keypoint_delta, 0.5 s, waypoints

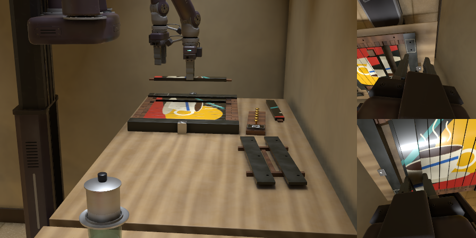R 47 317 1800, 0 100 0, -11 0 -99, 34. L -79 281 1958, 1 100 0, 37 0 93, 41. Base. Camera 456, 0 26 96, 100 0 0

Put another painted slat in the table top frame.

R501529500492500467499500532 L500499499 B500500500
